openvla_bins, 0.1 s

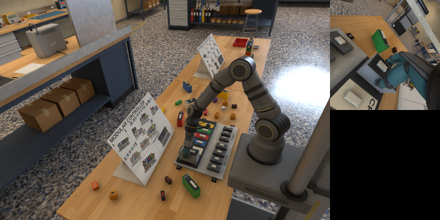R 124 221 1064, 6 79 61, -44 56 -70, 42, tips 13 12 104, 18 66 105, 4 66 104. Base. Camera 889, -7 -80 -60

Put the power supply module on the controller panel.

128 127 127 128 128 128 87 127 113 133 129 137 130 128 133 129 128 128 128
